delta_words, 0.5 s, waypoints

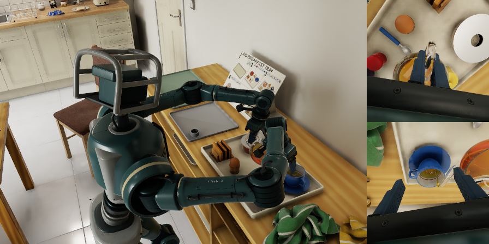R 318 813 928, 25 95 19, -60 0 80, 84. L 234 820 1094, -17 98 12, 61 1 79, 10. Base. Camera 976, -3 55 84, 100 6 0

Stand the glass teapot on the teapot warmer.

R left 1 cw 1 L right 1 up 2 tipnear 1 tipright 1 close 10 B500500500
